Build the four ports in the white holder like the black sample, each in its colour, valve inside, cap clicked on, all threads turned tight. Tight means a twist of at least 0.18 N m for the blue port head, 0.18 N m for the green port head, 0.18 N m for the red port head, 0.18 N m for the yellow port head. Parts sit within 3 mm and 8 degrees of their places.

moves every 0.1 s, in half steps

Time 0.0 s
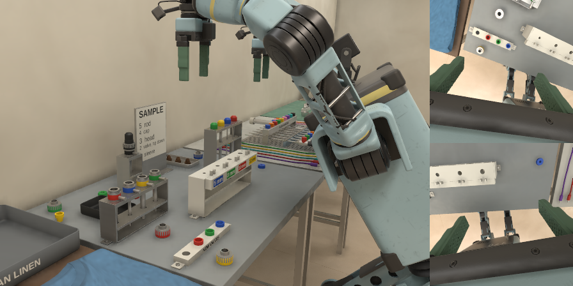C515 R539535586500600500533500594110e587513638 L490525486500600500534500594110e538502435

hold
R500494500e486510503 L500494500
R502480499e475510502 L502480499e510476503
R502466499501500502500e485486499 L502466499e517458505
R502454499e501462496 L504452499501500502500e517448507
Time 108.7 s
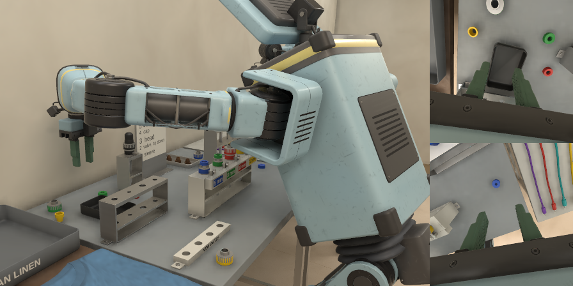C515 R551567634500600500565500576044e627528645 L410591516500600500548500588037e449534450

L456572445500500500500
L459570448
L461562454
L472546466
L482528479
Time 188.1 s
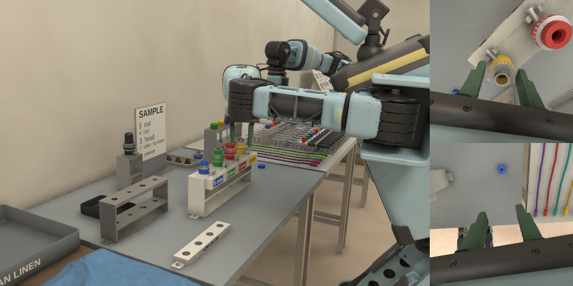C515 R557567624500600500533500594044e623528661 L525589577500600500400500492047e522538500

L500500500500454500500
L500500500500408500500e500496500
L500500500500390500500
L500500500500390500500
L500500500500390500500e500496500
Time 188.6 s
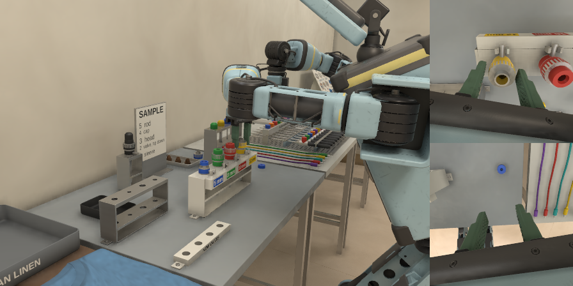C515 R557567624500600500533500594044e623528661 L525589577500600500440500420047e522538500

L500500500500390500500
L500498500501390502500
L500500500501388502500e500494500
L500500500500388500500
L500500500500390500500
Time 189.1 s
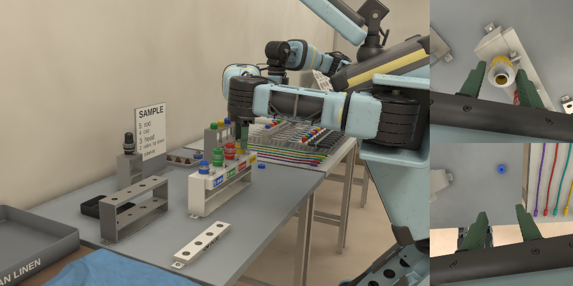C515 R557567624500600500533500594044e623528661 L525589577500600500538500407047e522536500

L500500500500390500500e500496500
L500500500500390500500
L500498500500390500500
L500500500500390500500e501496502
L500500500501388502500
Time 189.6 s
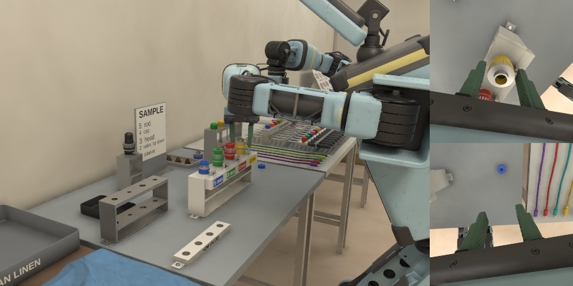C515 R557567624500600500533500594044e623528661 L525589577500600500599500485047e522536500

L500500500501390502500
L500500500500390500500e501496502
L500500500500388500500
L500500500500390500500e501490497
L500500500500390500500
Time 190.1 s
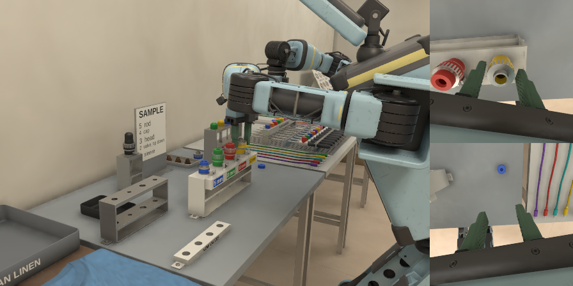C515 R557567624500600500533500594044e623528661 L525589577500600500565500576047e522534500

L500498500500388500500
L502502499500390500500e500496500
L500500500501390502500
L500500500501390502500
L500498500500390500500e501492497
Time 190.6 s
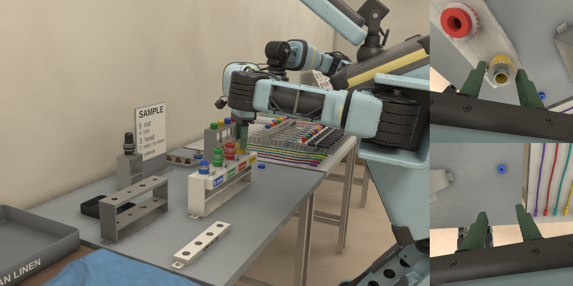C515 R557567624500600500533500594044e623528661 L525589577500600500468500595047e522533500

L500500500500388500500
L498500501501388502500
L500502500501398502500e500494500
L500500500500436500500
L500500500500476500500
